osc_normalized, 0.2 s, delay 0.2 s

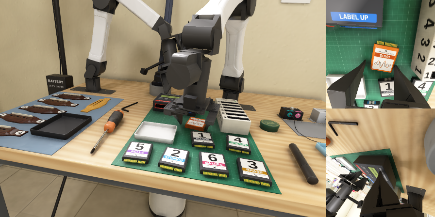R 129 45 52, 51 30 -81, -86 20 -47, 0. L 319 166 13, -7 -1 -100, 21 98 -2, 75. Camera 840 158 246, -92 -15 -35, -19 98 6

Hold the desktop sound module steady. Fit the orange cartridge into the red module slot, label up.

[0.000, 0.000, 0.000, 0.000, 0.000, 0.000, 1.00, 0.000, 0.000, 0.000, 0.000, 0.000, 0.000, -0.31]
